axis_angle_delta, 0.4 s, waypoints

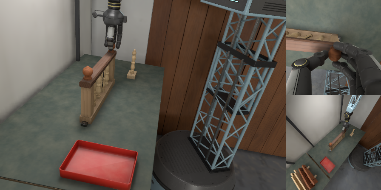R 605 -133 234, 0 -1 -100, -31 -95 1, 30, tips 0 -24 174, 30 8 172, 0 30 179, -30 8 172. Camera 773 954 571, -28 -83 -49, -96 25 13

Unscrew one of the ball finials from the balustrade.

position: 0.0 -0.2 0.0; rotation: 0.01 -0.01 1.00 48.9; gripper: 1.6; thumb: 0.0 1.8 -0.6; index: 0.0 0.3 0.2; middle: 0.0 -2.0 -0.5; ring: 0.0 0.3 0.2
